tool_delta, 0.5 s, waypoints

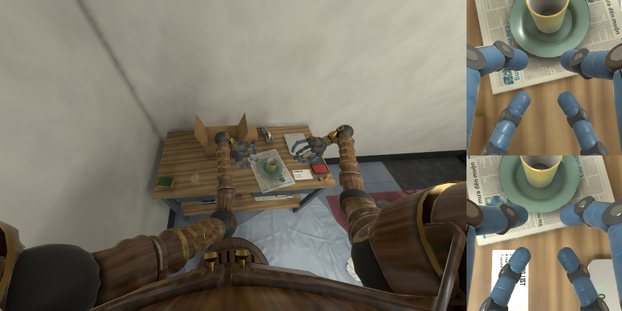R 417 835 583, -64 77 0, 49 41 77, 56, tips 0 -38 179, 37 -1 178, 0 38 178, -38 0 178. L 119 836 563, 64 77 9, 59 -41 -70, 55, tips 0 37 179, 37 0 179, 0 -37 178, -38 0 179. Camera 995, 0 82 57, 100 0 0

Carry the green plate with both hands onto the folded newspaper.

R502499501500500500501t500500500i499500500m500499500r500500500 L499500499500500500501t500500500i500500500m500500500r500500500
